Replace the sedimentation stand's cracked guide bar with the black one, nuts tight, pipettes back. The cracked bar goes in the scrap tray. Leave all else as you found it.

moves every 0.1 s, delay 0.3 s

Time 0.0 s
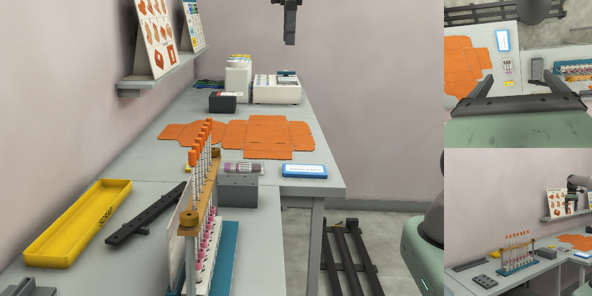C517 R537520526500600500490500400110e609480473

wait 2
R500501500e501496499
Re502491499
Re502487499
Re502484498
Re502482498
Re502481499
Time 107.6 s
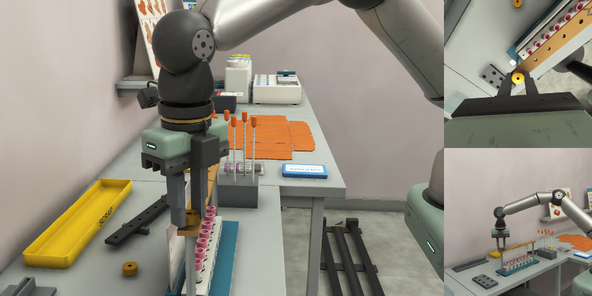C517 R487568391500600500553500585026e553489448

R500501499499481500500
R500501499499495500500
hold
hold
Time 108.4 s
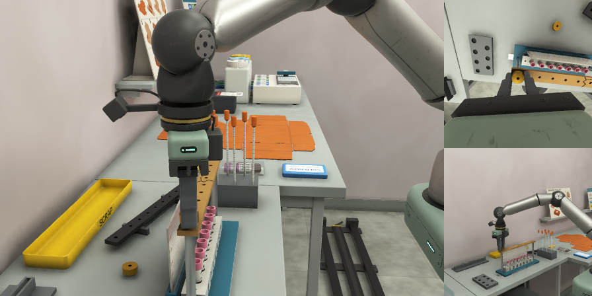C517 R487568391500600500488500599026e551491452

R500499501500513500500
R500499500500534500500
R500500500500548500500
R500500500500552500500
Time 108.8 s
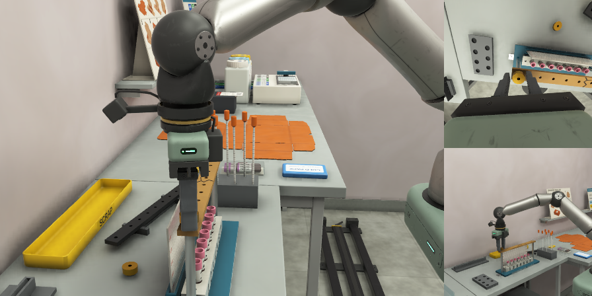C517 R487569391500600500491500600035e551491451

R500500500500553500500
R500500500500553500500
R500500500500553500500
R500499500500553500500
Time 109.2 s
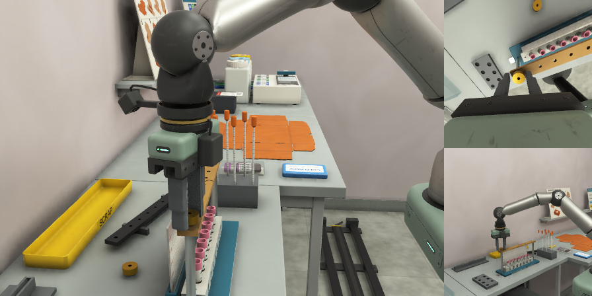C517 R487569391500600500558500581035e554489447

R500499500500552500500
R500500500500552500500
R500500500500553500500
R500500500500553500500
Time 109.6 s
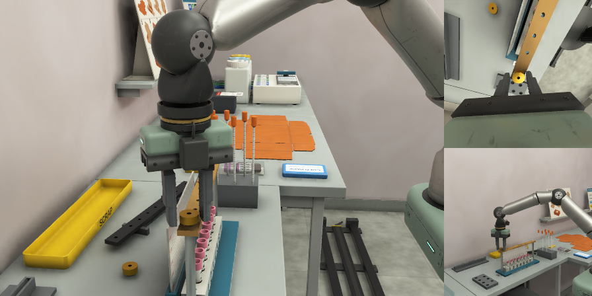C517 R487568391500600500599500514035e557487442

R500500500500553500500
R500500500500552500500
R500500500500552500500
R500500500500553500500
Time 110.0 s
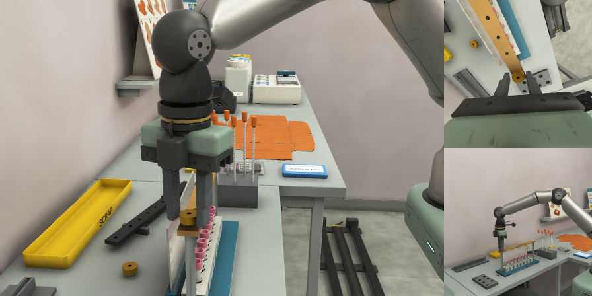C517 R487569391500600500579500438035e560486438

R500500500500553500500
R500500500500553500500
R500500500500553500500
R500500500500552500500
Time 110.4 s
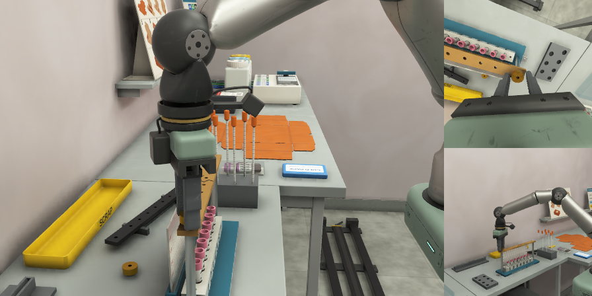C517 R487569391500600500510500401035e563485433

R500500500500552500500
R500500500500553500500
R500500500500553500500
R500500500500553500500
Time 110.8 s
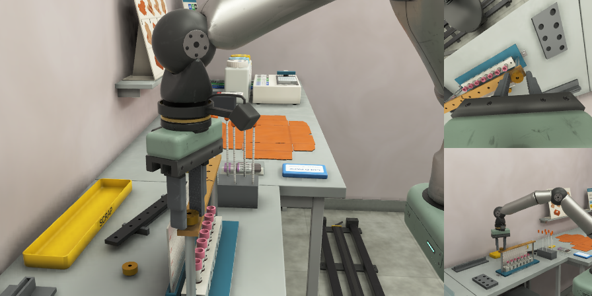C517 R487569391500600500436500423035e565486428

R500500500500553500500
R500500500500552500500
R500500500500540500500
R500500500500519500500
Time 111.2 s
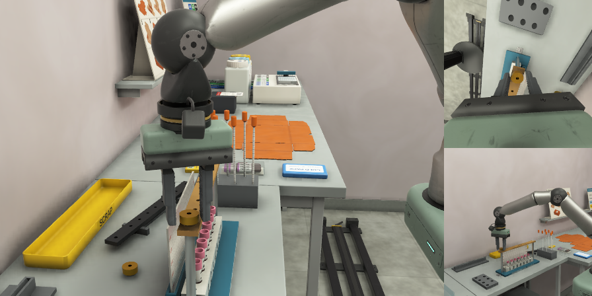C517 R487569391500600500400500494035e567487424

R500500500500505500500
hold
R500500500500500500487
hold
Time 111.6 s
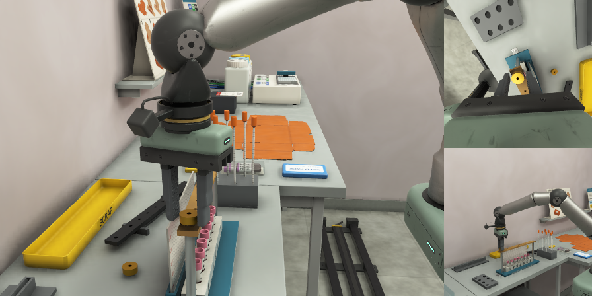C517 R487569391500600500408500540035e568487422

hold
hold
R499500501500488500500
R499500501500466500500
